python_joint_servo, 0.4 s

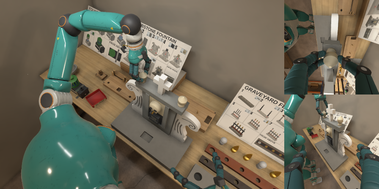R joints 115 129 -82 118 164 -69 30, 331 -296 429, 28 84 -47, 95 -32 0, 126, tips 0 -75 145, 12 74 147, -12 74 147. L joints 135 70 -81 100 -51 90 81, 409 113 422, 5 -24 -97, 96 29 -2, 28, tips 0 22 145, 12 -22 147, -12 -23 146. Torso joints 459. Base. Camera 107 -317 1063, 31 45 -83, 82 -57 0
right.servo_j([2.007, 2.249, -1.436, 2.053, 2.858, -1.198, 0.530])
right.gripper.move(0.126)
right.move_thumb(0.000, -0.075, 0.145)
right.move_index(0.012, 0.074, 0.147)
right.move_middle(-0.012, 0.074, 0.147)
left.servo_j([2.360, 1.215, -1.413, 1.745, -0.882, 1.575, 1.410])
left.gripper.move(0.028)
left.move_thumb(0.000, 0.022, 0.145)
left.move_index(0.012, -0.022, 0.147)
left.move_middle(-0.012, -0.023, 0.146)
torso.move(0.459)
base.move(0.000, 0.000, 0.000)

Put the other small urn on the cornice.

right.move_index(0.012, 0.073, 0.146)
left.servo_j([2.361, 1.213, -1.413, 1.740, -0.882, 1.579, 1.408])
left.gripper.move(0.029)
left.move_thumb(0.000, 0.024, 0.145)
left.move_index(0.012, -0.023, 0.147)
left.move_middle(-0.012, -0.024, 0.146)
